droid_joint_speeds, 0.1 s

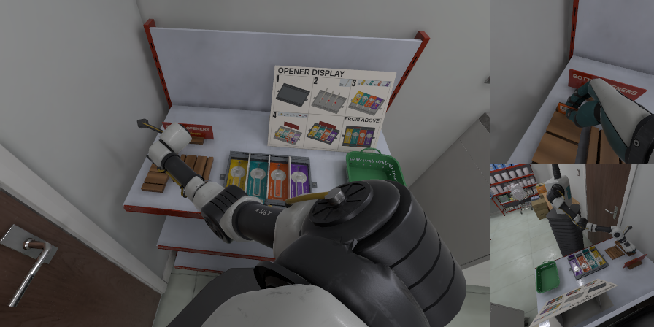R joints 36 3 52 -15 -44 69, 679 -287 897, 40 31 -87, 61 -79 0, 0, tips 15 40 124, 23 54 125, 6 53 125, -10 41 57, -21 40 52. Torso joints 446. Base. Head -46 51. Camera 46 -59 1543, 43 -45 -78, -72 -69 0

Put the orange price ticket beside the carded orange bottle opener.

[-0.43, 0.07, 0.98, 0.18, -0.52, -0.06, 1.00, 0.000, 0.000, 0.000, 0.000, 0.000, 0.000, 0.000, 0.000, 0.000, 0.000, 0.000, 0.000, 0.000, 0.000, 0.000, 0.000, 0.000, 0.000, 0.00, 0.00, 0.00]
